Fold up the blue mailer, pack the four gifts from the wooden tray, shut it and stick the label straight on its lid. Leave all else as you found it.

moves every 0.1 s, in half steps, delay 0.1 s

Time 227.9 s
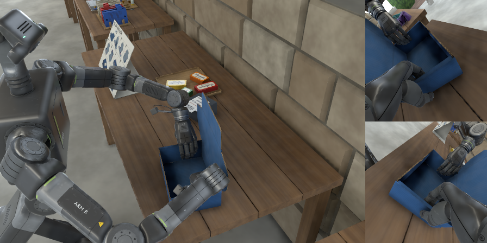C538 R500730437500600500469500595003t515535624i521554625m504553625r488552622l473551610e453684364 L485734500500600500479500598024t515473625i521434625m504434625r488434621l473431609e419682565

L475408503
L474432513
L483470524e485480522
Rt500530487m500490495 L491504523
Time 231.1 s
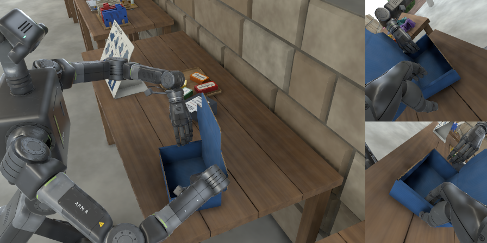C538 R500731436500600500469500595010t515532624i520558625m505557625r487555622l473555609e453684364 L482716503500600500479500598078t515500625i521407626m504407626r488407622l473405607e417674571

Rt500493500i500511500l500515500
Rm499506501r500509500
Rl500505500
hold
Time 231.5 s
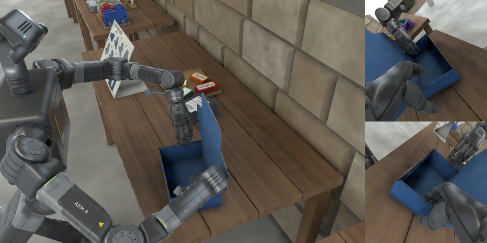C538 R499731436500600500469500595031t515524624i521570625m504569625r488568621l473570610e452684364 L481716503500600500479500598083t515502625i521405626m504404626r488404621l472404606e416674571

L498496500
L498492500
L494486499
L484480496
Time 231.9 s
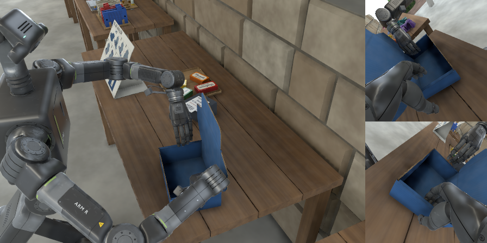C538 R500731436500600500469500595031t515524624i521570625m504569626r488570621l473572610e452684364 L481715503500600500479500598083t515502625i521405626m504404626r488404621l472404606e417674571

R498496500 L469476490
R498490500 L448476483e481488520
R498482500 L432478477e475488525
R498468500 L427478474
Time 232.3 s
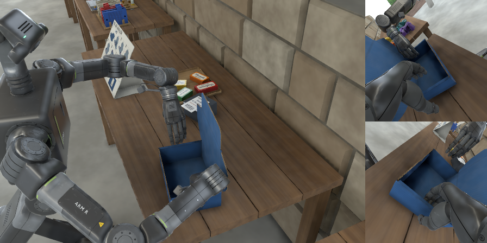C538 R500730436500600500469500595031t515524624i521570625m504569626r488570621l473572610e453684364 L474710501500600501479499598083t515502625i521405626m504404626r488404621l472404606e414672574

R498454500 L431480475
R498438502 L444484481
R498432500 L461488487
R498440500 L481494493
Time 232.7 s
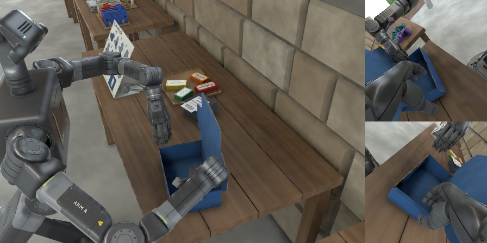C538 R499720437500600500469500595031t515524624i521570625m504569626r488570621l473572610e454681363 L461707496500600501479500598083t515502625i521405626m504404626r488404621l472404606e409671578

R500456500
R500476500
L498498500
hold
